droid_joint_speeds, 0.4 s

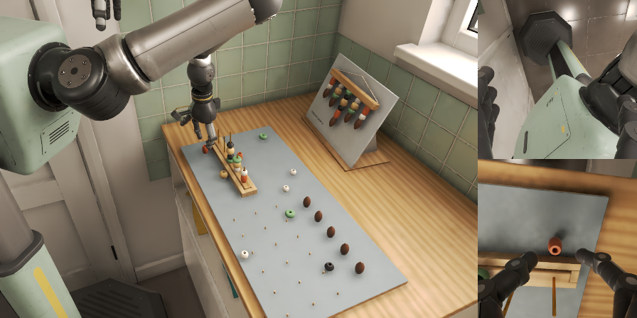R joints -52 132 32 127 -52 4 103, 421 -287 63, 2 3 -100, 59 81 3, 40, tips 0 -30 145, 23 101 130, 0 28 146, -23 95 135. L joints 162 -12 -95 82 -65 85 -127, 226 -169 481, -22 3 -98, -82 -55 16, 126, tips 0 76 145, 23 -74 147, 0 -74 147, -23 -74 147. Torso joints 754. Camera -411 -705 728, 73 27 -63, 35 -94 1

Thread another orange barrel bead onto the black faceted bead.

[-0.13, 0.02, -0.02, -0.04, 0.08, -0.10, -0.02, 0.73, 0.000, 0.010, 0.000, 0.000, 0.000, 0.000, 0.000, -0.010, 0.000, 0.000, 0.005, -0.004, 0.00, 0.00, 0.00, 0.00, 0.00, 0.00, 0.00, 0.00, 0.000, 0.000, 0.000, 0.000, 0.000, 0.000, 0.000, 0.000, 0.000, 0.000, 0.000, 0.000, 0.000]
